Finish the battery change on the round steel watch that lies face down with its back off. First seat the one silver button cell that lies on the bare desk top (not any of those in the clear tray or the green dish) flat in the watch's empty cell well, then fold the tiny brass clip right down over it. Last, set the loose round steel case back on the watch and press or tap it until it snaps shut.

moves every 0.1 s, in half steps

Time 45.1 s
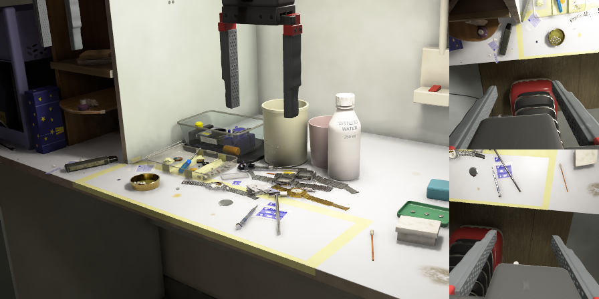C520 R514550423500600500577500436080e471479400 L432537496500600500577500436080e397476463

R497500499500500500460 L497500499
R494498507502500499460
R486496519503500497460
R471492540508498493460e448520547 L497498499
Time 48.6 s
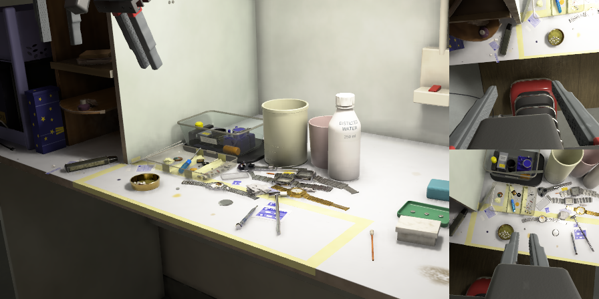C520 R473544478524591535581501442014e414493431 L432535496500600500577500436080e396474464

hold
R499504498 L497504499
R499512498e500514500 L497512499e500512500
R499526498e500528500 L497526499e500524500
R497540499e500542500 L499540498e500540500
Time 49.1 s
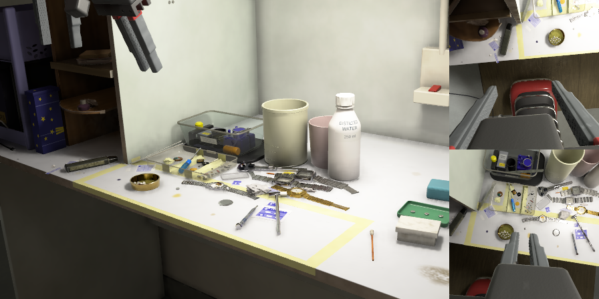C520 R473546478524591535581501442014e414496431 L432537496500600500577500436080e396476464

R499552498e500550500 L500552500e500548500
R499564498e499556498 L499564498e500558500
R499564498e499556498 L499562498e500558500
R499562498e500556500 L499560498e499556498
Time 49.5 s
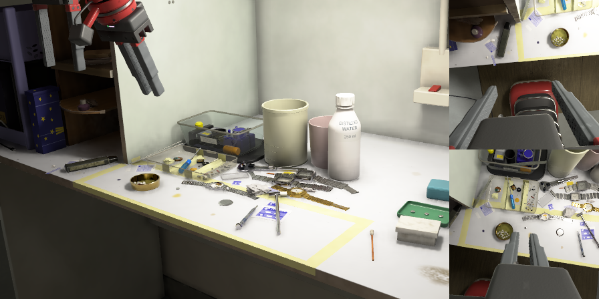C520 R473557478524591535581501442014e414505431 L432548496500600500577500436080e396485464

R499554498e500554500 L497554499e500552500
R499552498e500552500 L497554499e500552500
R499552498e500550500 L497552499e500550500
R497550499e499548503 L499548498e500548500
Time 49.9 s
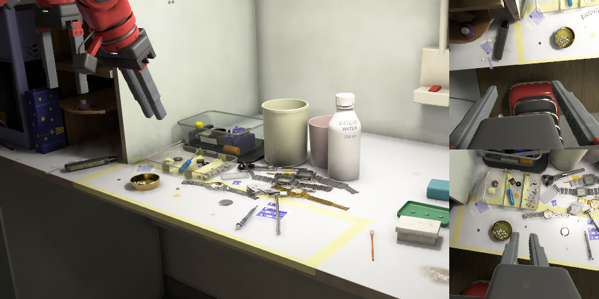C520 R473566478524591535581501442014e414515430 L432557496500600500577500436080e396495464

R499552498e499550503 L499550498e500548500
R499552498e499552503 L499554498e498552501
R499556498e500554500 L497558499e498554501
R498554501e501552502 L497554499e500552500
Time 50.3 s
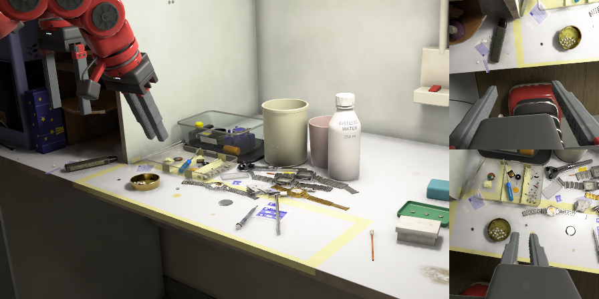C520 R473576478524591535581501442014e414524431 L432567496500600500577500436080e396504464

R498552501e501550502 L499552498e500550500
R499548498e501548502 L499548498e500548500
R499542498e499544503 L499542498e500544500
R499530498e500534504 L497530499e500532500
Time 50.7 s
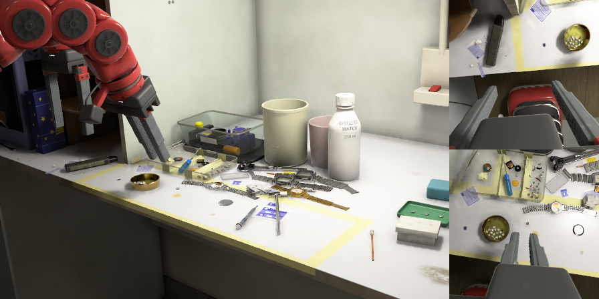C520 R473585478524591535581501442014e414533431 L432576496500600500577500436080e396513464

hold
hold
hold
hold
hold
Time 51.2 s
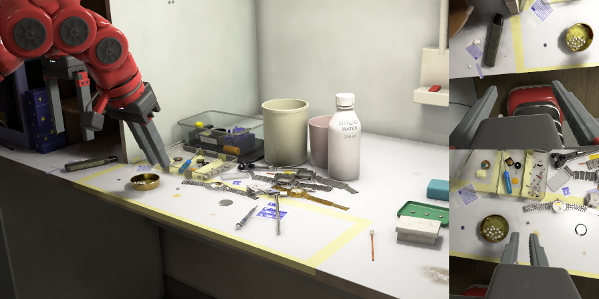C520 R473586478524591535581501442014e414536431 L432577496500600500577500436080e396516464

R503508503
R507512506499500498500
R514522514
R521528520
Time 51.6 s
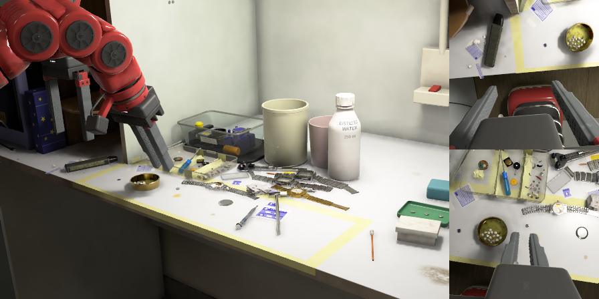C520 R475589480525591534581500442014e416536431 L432577496500600500577500436080e396516464

R527532526
R527532526
R521526520502502499500
R513520512
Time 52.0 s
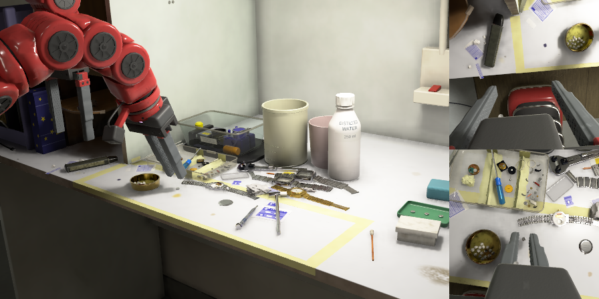C520 R479594484525591533581499441014e423538431 L432577496500600500577500436080e396516464

hold
R503504501
hold
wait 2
R498508501
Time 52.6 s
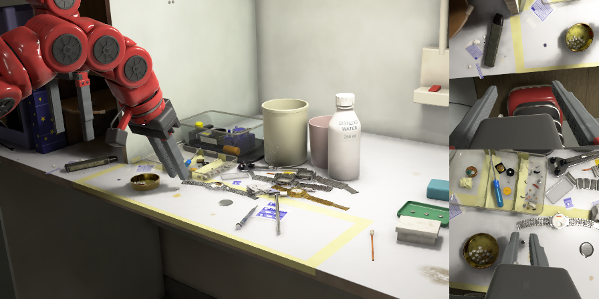C520 R480595485525590534581500441014e424539431 L432577496500600500577500436080e396516464

R498514501
R498520501
R497522499
R497518499
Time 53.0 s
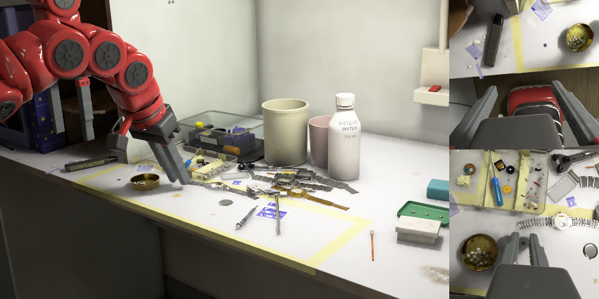C520 R480598485525591534581500441014e424540430 L432577496500600500577500436080e396516464

R497514499
R499510498500500500500
R499508498
R500506500
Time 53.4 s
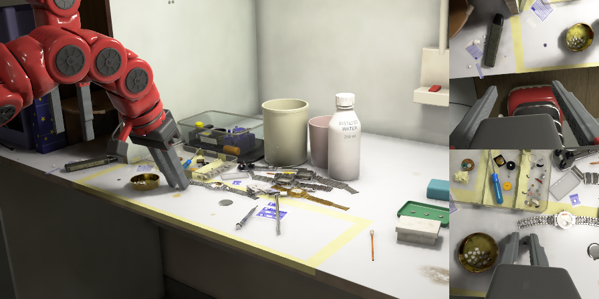C520 R479600485525591534581500441014e424541430 L432577496500600500577500436080e396516464

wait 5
R500504500
hold
R500504500500500500497
hold
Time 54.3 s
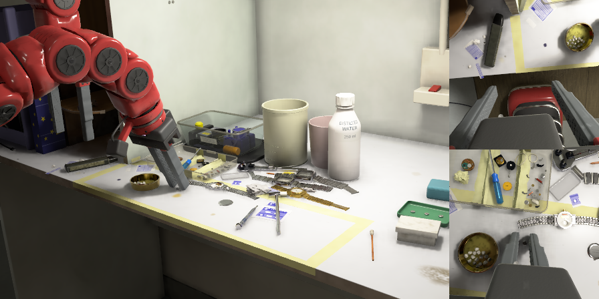C520 R479600485525591534581500441014e424541430 L432577496500600500577500436080e396516464

hold
hold
R502504499500500500497
hold
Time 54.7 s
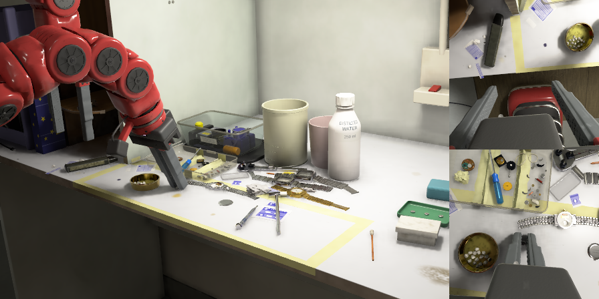C520 R479600485525591534581500441007e425541430 L432577496500600500577500436080e396516464

hold
R500504500500500500497
hold
hold
R499500498
